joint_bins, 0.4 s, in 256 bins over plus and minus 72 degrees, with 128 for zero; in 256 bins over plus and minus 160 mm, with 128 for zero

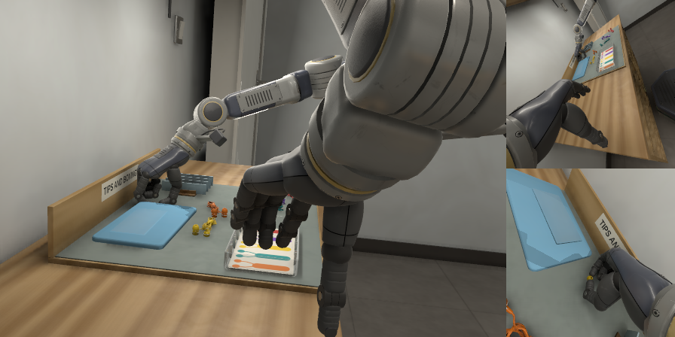R joints 35 81 -106 59 105 -33 -21, 649 -166 6, 3 3 -100, 79 61 5, 1, tips 17 34 105, 19 57 107, 7 43 71, -10 40 64, -21 39 57. L joints 16 107 113 90 -96 -115 -165, 349 393 145, 8 -18 -98, -40 89 -20, 96, tips 15 12 123, 21 -106 124, 4 -106 125, -13 -107 122, -28 -104 102. Torso joints 509. Base. Camera 358 780 313, 10 -97 -21, -99 -11 8

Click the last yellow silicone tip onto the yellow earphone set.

128 129 128 129 128 127 129 0 128 129 128 128 127 128 128 128 128 128 129 127 128 128 127 128 128 128 128 128 128 128 255 128 128 128 128 128 128 128 128 128 128 128 128 128 128 128 128 128 128 128
